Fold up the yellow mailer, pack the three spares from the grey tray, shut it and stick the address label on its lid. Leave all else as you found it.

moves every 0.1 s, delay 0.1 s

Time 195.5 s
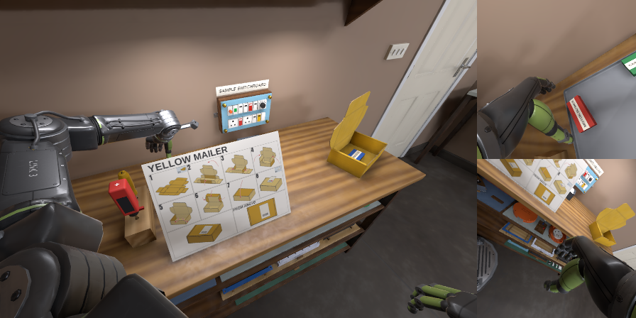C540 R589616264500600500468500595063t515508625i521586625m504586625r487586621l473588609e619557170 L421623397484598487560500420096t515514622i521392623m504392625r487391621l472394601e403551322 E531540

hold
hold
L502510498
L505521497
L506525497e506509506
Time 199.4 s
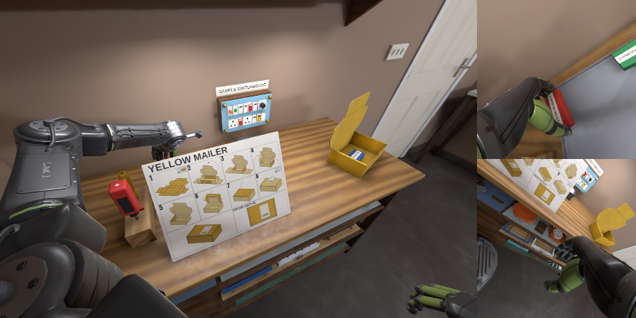C540 R589616264500600500468500595063t515508625i521586625m504586625r487586621l473588609e619558170 L424632396484598487560500420085t516503625i521403626m504403625r487404622l472407608e405555324 E531540

Lt498479501m501508500r500503500
hold
hold
L503473497500503500500
L506447496500507500500e488486489
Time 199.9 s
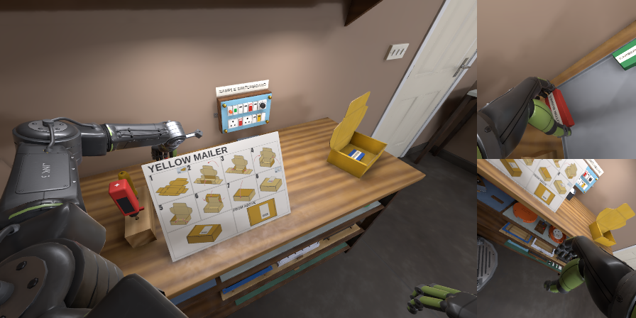C540 R589616264500600500468500595063t515508625i521586625m504586625r487586621l473588609e619558169 L424631396484598487560499420085t515503625i521403626m504403625r487403622l472407608e405555324 E531540

L509437494500509500500
L512439492500508500500
L515440493500508500500
L516441493499509500500t501479501m500508500
L518442492499509500500
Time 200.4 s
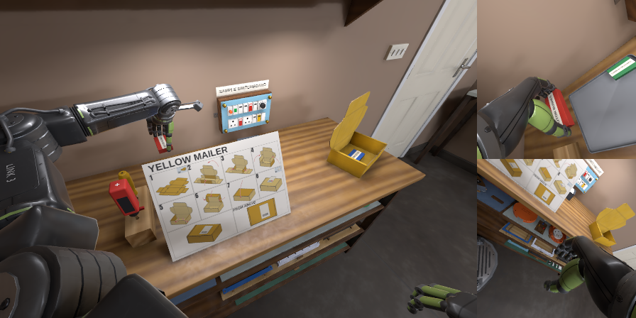C540 R589616264500600500468500595063t515508625i521586625m504586625r487586621l473588609e619558170 L430598394482598491546500411085t515503625i521403626m504403625r487403622l472407608e399549319 E531540

L520442491500508500500
L525445488500508500500e509482505
L533452486500509500500e513479507
L544470482500509501500e518480510
L553487479499508501500
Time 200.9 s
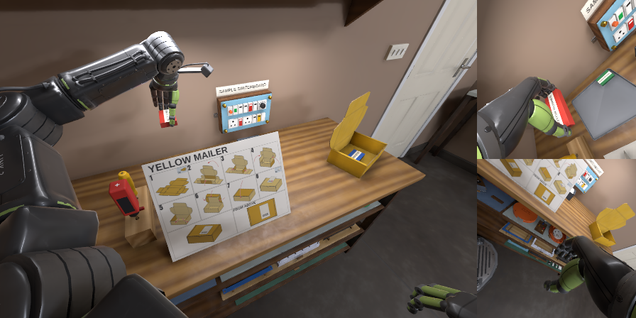C540 R589616264500600500468500595063t515508625i521586625m504586625r487586621l473588609e619558170 L445570388481598494531500405085t516503625i521403626m504403625r487404621l472407608e403541320 E531540

L556496478499508500500
L557498479500508500500
L557499478500509500500
L556499478500509499500e532485512
L556498478500508499500e535484511
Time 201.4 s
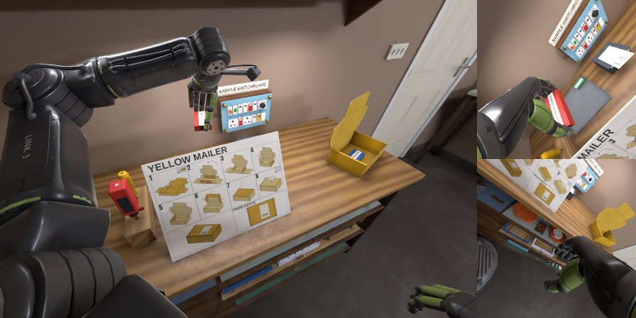C540 R589616264500600500468500595063t515508625i521586625m504586625r487586621l473588609e619558170 L476569377479598497515500401085t516503625i521403626m504403625r487404621l472407608e416533328 E531540

L556497478500508500500e539486511
L557498478500509500500e542488510
L556499478500509500500e543490508
L556499478500508499500e545491505
L554499478500508499500e545492502
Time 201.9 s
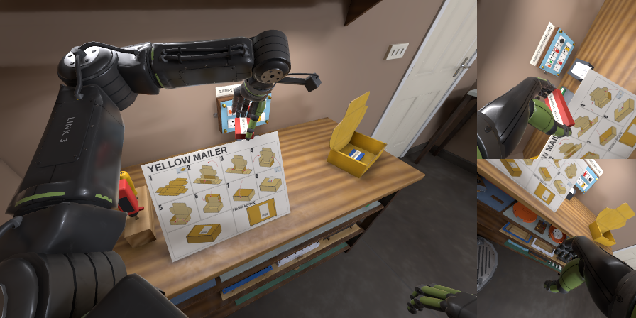C540 R589616264500600500468500595063t515508625i521586625m504586625r487586621l473588609e618558170 L507569366479598500499500400085t516503625i521403626m504403625r487404621l472407608e438526333 E531540

L544499482500507500500
L532498487500505500500
L516498493500503499500
hold
L497499500
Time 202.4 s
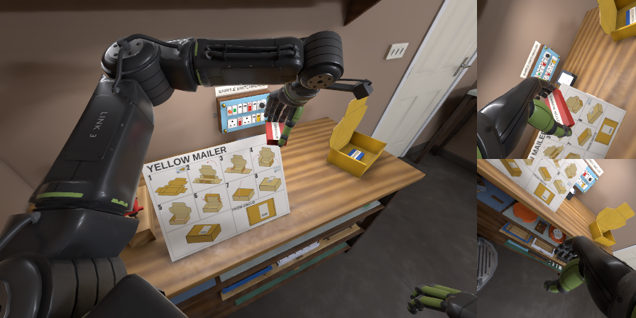C540 R589616264500600500468500595063t515508625i521586625m504586625r487586621l473588609e618557170 L526568359479598502490500401085t516503625i521403626m504403625r487404621l472407608e456523334 E531540

hold
hold
hold
hold
L498500500
hold
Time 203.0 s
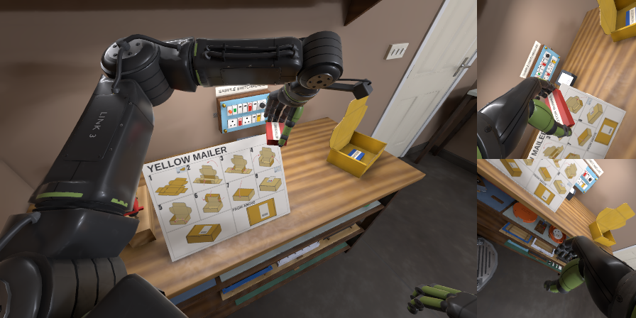C540 R589616264500600500468500595063t515508625i521586625m504586625r487586621l473588609e618557170 L526568359479598502490500401085t516503625i521403626m504403625r487404621l472407608e456523334 E531540

hold
L498498500
hold
B502499500
B508495500
B516488500
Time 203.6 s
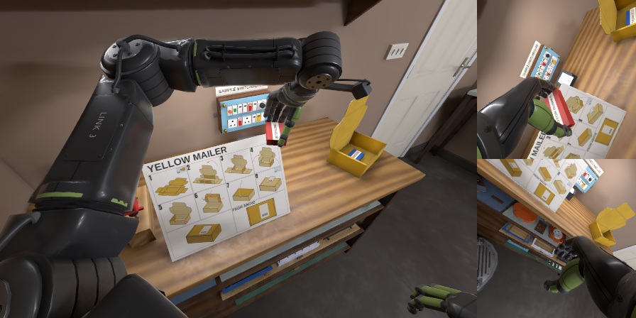C540 R589616264500600500468500595063t515508625i521586625m504586625r487586621l473588609e619557170 L526568359479598502490500401085t516503625i521403626m504403625r487404621l472407608e456523334 E531540

Lt499479501i500511501r501504501 B525482500
B533477500
B540472500
B545468500
Lr500503500 B549465500
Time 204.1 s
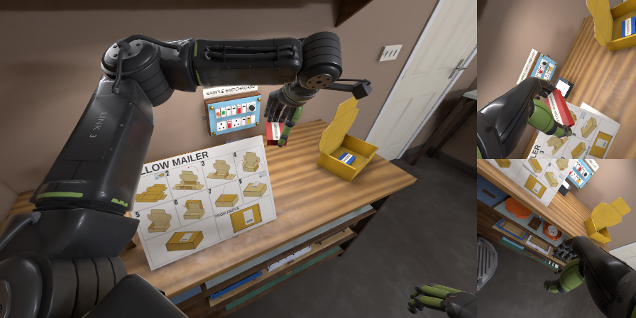C540 R589616264500600500468500595063t515508625i521586625m504586625r487586621l473588609e619558170 L526568359480598502489500401085t516503625i521403625m504403625r488404622l472407608e457523334 E531540

B552464500
B554462500
B554462500
B553463500
B550465500
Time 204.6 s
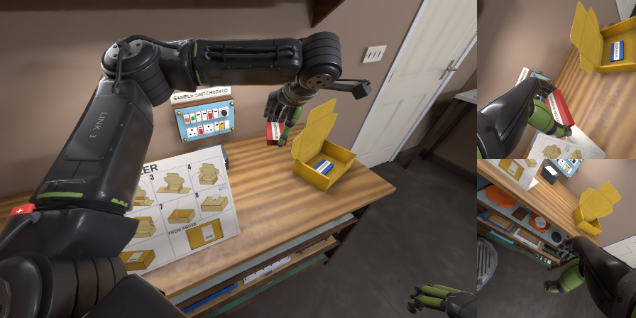C540 R589616264500600500468500595063t515508625i521586625m504586625r487586621l473588609e618558170 L526568359479598502490500401085t516503625i521403625m504403625r488404622l472407608e456523334 E531540

B547467500
B541471500
B535475500
B528480500
B520486500
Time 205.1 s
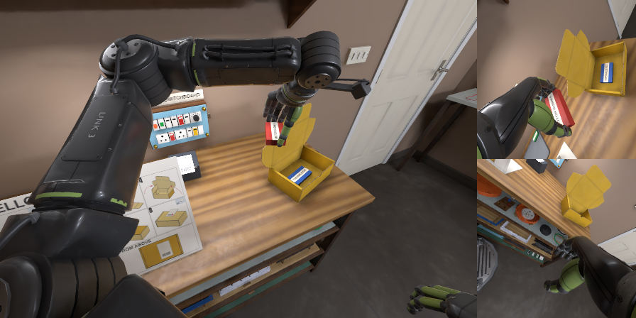C540 R588616264500600500468500595063t515508625i521586625m504586625r487586621l473588609e617557169 L525568359479598502490500401085t516503625i521403625m504403625r488404622l472407608e454523333 E531540

B511493500
hold
hold
hold
hold
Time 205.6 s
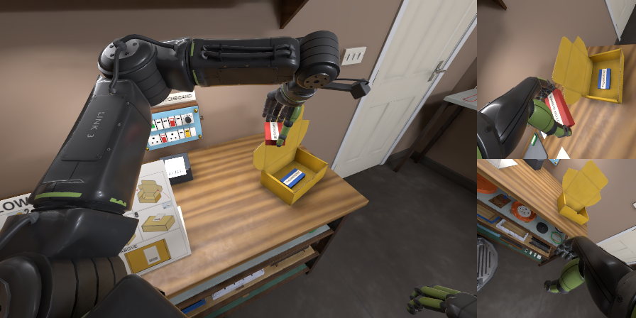C540 R588616264500600500468500595063t515508625i521586625m504586625r487586621l473588609e618557169 L525568359480598502490500401085t516503625i521403625m504403625r488404622l472407608e454523334 E531540

hold
hold
hold
hold
hold
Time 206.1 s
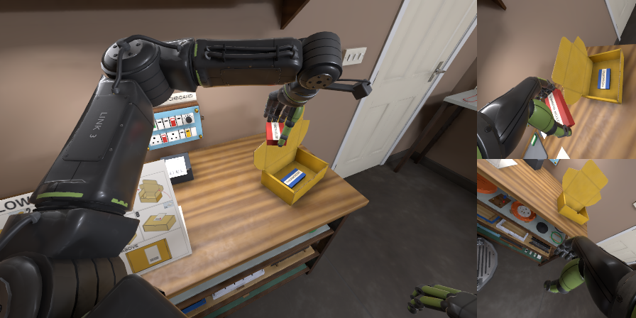C540 R589616264500600500468500595063t515508625i521586625m504586625r487586621l473588609e618557169 L526569359479598502490500401085t516503625i521403625m504403625r488404622l472407608e455523334 E531540

hold
L519499518500507500500
L540500537500515500500
L547503544500518500500
L545508543500518500500e536513498
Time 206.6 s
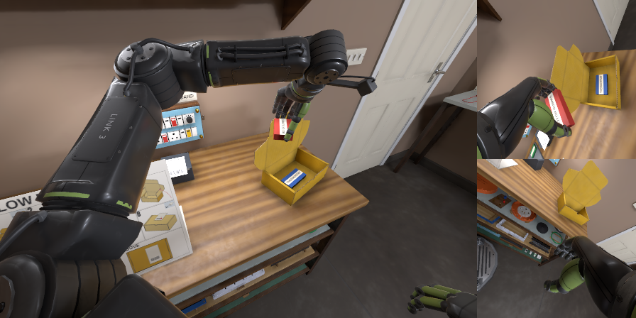C540 R589616264500600500468500595063t515508625i521586625m504586625r487586621l473588609e619557170 L534568367480598504479499402085t516503625i521403625m504403625r488404622l472407608e462525335 E531540

L539522537501518499500e532520500
L531537531501518499500e525527502
L520551522501518499500e511531505
L512559514502518499500
L508563509501518499500
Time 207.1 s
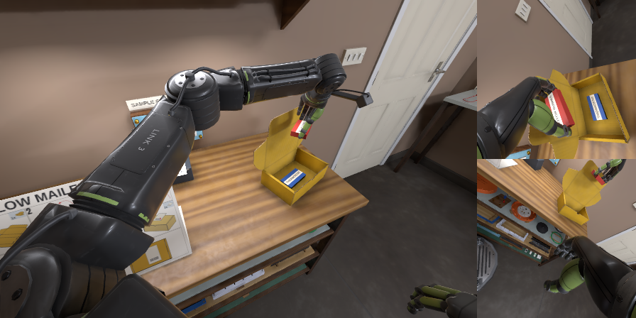C540 R589616264500600500468500595063t515508625i521586625m504586625r487586621l473588609e618557169 L553581385481598509451498413085t516503625i521403625m504403625r488404622l472407608e476537335 E531540

L505561506501517499500
L502551503501514499500
L500538501500511499500t500479501m499508500e497520501
L499520499500506499500
L498506499
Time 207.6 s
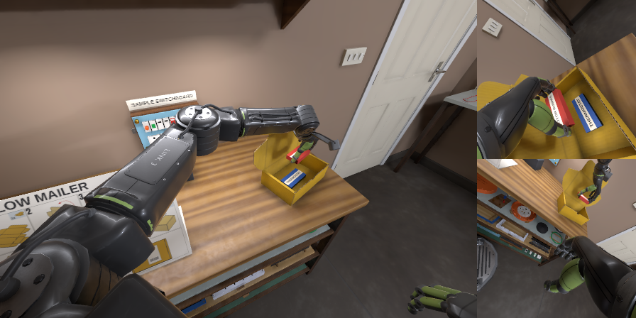C540 R589616264500600500468500595063t515508625i521586625m504586625r487586621l473588609e618557169 L557614389486598515426500433085t516503625i521403625m504403625r488404622l472407608e475554337 E531540

L499499499
hold
L499501500
L499516499
L500533498
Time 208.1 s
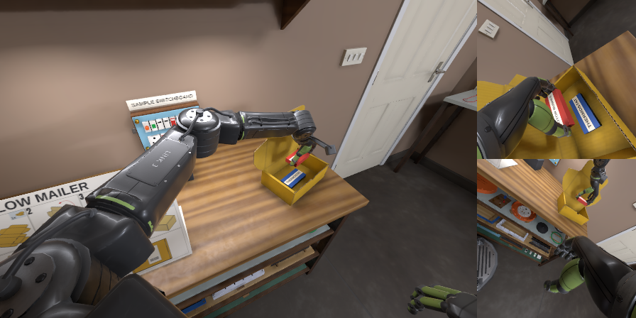C540 R589616264500600500468500595063t515508625i521586625m504586625r487586621l473588609e618557169 L557617389487598516425500434085t516503625i521403625m504403625r488404622l472407608e475555338 E531540

L500541499
L500539500
L499531499
L498522499
L498513500
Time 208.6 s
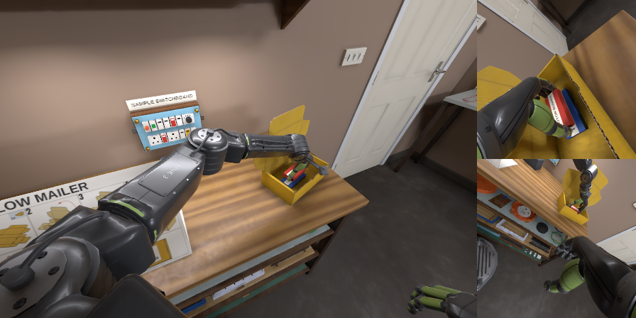C540 R589616264500600500468500595063t515508625i521586625m504586625r487586621l473588609e618557169 L557637388487598515425500434085t516503625i521403625m504403625r488404622l472407608e478566336 E531540

L498507499e506502499
L499502499
hold
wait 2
L498499499t500490501i500505501m500504500r500502500
Lt500499500i500501500m500501500r500501500
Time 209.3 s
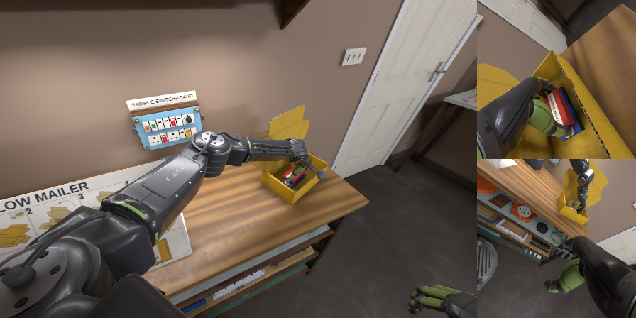C540 R589616264500600500468500595063t515508625i521586625m504586625r487586621l473588609e618557169 L557640388487598515425500434085t516503625i521403625m504403625r488404622l472407608e479568335 E531540

Lt500502500i500498500m500498500r500498500l500498499
Lt500503500i500498501m500495500r500496500l500496498
Lt500506499i500493499m500492500r500494500l500490495
Lt500506499r500493500l500489495
Lt500504499r500494500l500493497
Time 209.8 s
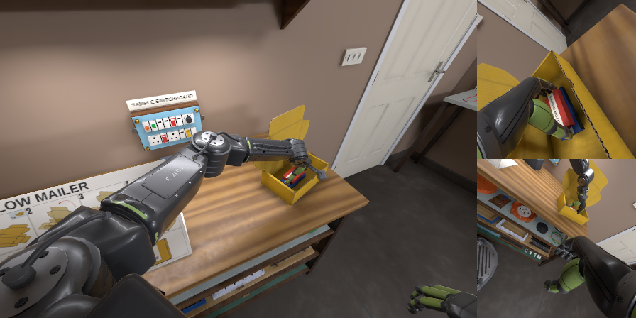C540 R589616264500600500468500595063t515508625i521586625m504586625r487586621l473588609e618557169 L557641388487598515425500434096t516509624i521398625m504396625r487399622l472400604e479568335 E531540

hold
Lr500499500
Lt499500500
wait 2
L499496500
L499489500
